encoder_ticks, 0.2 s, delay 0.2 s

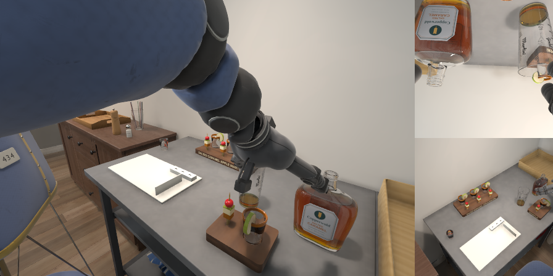R joints 141 73 -127 117 -47 4 20, 800 -397 198, 66 36 -66, -48 88 0, 149, tips 0 -87 177, 15 85 178, -15 85 178. Torso joints 447. Base. Camera 529 -701 401, 31 90 -32, 95 -32 1
3653,2873,600,3377,1512,2097,2272,149,0,-87,177,15,85,178,-15,85,178,447,0,0,2048

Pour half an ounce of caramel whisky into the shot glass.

3566,2964,613,3334,1626,2085,2136,150,0,-87,177,15,85,178,-15,85,178,448,0,0,2048
